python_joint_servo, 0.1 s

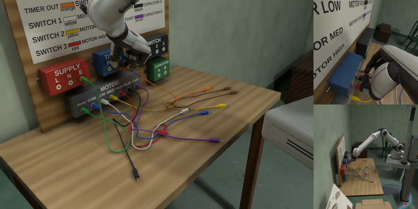R joints -44 44 80 150 -74 -10, 683 355 161, 38 13 -91, 34 -94 1, 0, tips 24 53 154, 26 81 157, 9 64 89, -15 62 79, -32 59 72. Torso joints 576. Base. Camera -189 637 497, 79 -37 -48, -44 -90 -4
arm.servo_j([-0.762, 0.775, 1.400, 2.623, -1.296, -0.176])
arm.gripper.move(0.000)
arm.move_thumb(0.024, 0.053, 0.154)
arm.move_index(0.026, 0.081, 0.157)
arm.move_middle(0.009, 0.064, 0.089)
arm.move_ring(-0.015, 0.062, 0.079)
arm.move_little(-0.032, 0.059, 0.072)
torso.move(0.576)
base.move(0.000, 0.000, 0.000)

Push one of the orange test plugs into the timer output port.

arm.servo_j([-0.763, 0.780, 1.385, 2.630, -1.304, -0.182])
arm.move_thumb(0.027, 0.066, 0.148)
arm.move_index(0.028, 0.069, 0.150)
arm.move_ring(-0.014, 0.062, 0.078)
arm.move_little(-0.031, 0.059, 0.072)
